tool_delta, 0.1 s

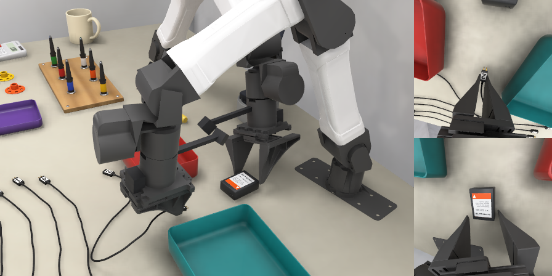R 96 533 706, 9 95 -29, -68 27 68, 60. L -36 530 603, -9 99 7, 56 11 -82, 11. Camera 557, 2 54 84, 100 -3 0

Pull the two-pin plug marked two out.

R502500482499500500500 L500500500500500500496
